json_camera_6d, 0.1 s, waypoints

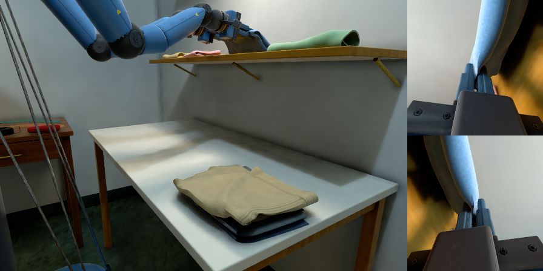R 177 -398 1022, 82 7 56, 18 -98 -13, 10. L 94 -430 1147, 82 7 56, -18 98 13, 9. Base. Camera 350, 0 -97 -25
{"right": {"position": [0.177, -0.398, 1.022], "rotation": [-0.538, -0.208, 0.817, 0.175, -0.975, -0.133], "gripper": 0.010}, "left": {"position": [0.094, -0.430, 1.147], "rotation": [0.539, 0.209, -0.816, -0.179, 0.975, 0.132], "gripper": 0.009}, "base": [0.000, 0.000, 0.000]}

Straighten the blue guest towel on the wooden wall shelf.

{"right": {"position": [0.172, -0.394, 1.021], "rotation": [-0.538, -0.204, 0.818, 0.190, -0.975, -0.118], "gripper": 0.008}, "left": {"position": [0.090, -0.427, 1.144], "rotation": [0.538, 0.211, -0.816, -0.199, 0.973, 0.120], "gripper": 0.008}, "base": [0.000, 0.000, 0.001]}
